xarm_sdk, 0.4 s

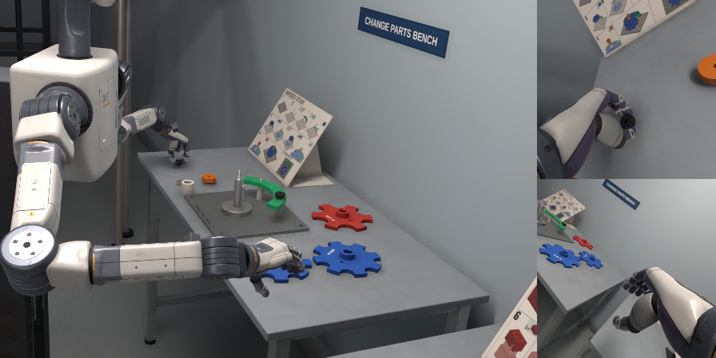R 559 -320 214, 31 40 -86, 53 68 50, 56, tips 15 11 125, 21 82 126, 4 82 125, -12 83 122, -27 85 109. L 165 837 26, 1 0 -100, -67 -74 -1, 22, tips 16 -31 123, 24 -67 125, 5 -68 125, -10 -41 57, -21 -40 52. Base. Camera 548 -1542 887, -2 94 -35, 100 5 8
right.set_servo_cartesian([559.2, -320.1, 213.6, 149.8, -0.1, 142.1])
right.set_gripper_position(494)
right.move_thumb(14.5, 11.4, 124.7)
right.move_index(21.0, 81.9, 125.7)
right.move_middle(4.1, 82.5, 125.4)
right.move_ring(-12.4, 82.7, 121.7)
right.move_little(-27.3, 84.6, 109.4)
left.set_servo_cartesian([164.6, 836.7, 26.3, -179.6, -0.1, -42.4])
left.set_gripper_position(197)
left.move_thumb(15.5, -30.6, 123.4)
left.move_index(23.9, -67.2, 124.9)
left.move_middle(5.4, -68.5, 124.9)
left.move_ring(-9.6, -40.6, 57.5)
left.move_little(-21.4, -40.3, 52.3)
base.move(0.0, 0.0, 0.0)

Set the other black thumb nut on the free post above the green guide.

right.set_servo_cartesian([559.1, -320.5, 213.4, 149.8, -0.1, 142.1])
right.move_thumb(14.6, 11.2, 124.7)
right.move_index(21.0, 82.1, 125.7)
right.move_ring(-12.5, 82.6, 121.7)
right.move_little(-27.4, 84.4, 108.8)
left.set_servo_cartesian([221.5, 789.7, 64.5, -179.6, 0.0, -36.8])
left.set_gripper_position(64)
left.move_thumb(16.5, -48.3, 117.4)
left.move_index(22.5, -58.3, 122.0)
left.move_middle(5.4, -58.3, 120.8)
left.move_ring(-10.6, -41.9, 55.9)
left.move_little(-21.5, -41.7, 50.6)
base.move(0.0, 0.1, 0.0)
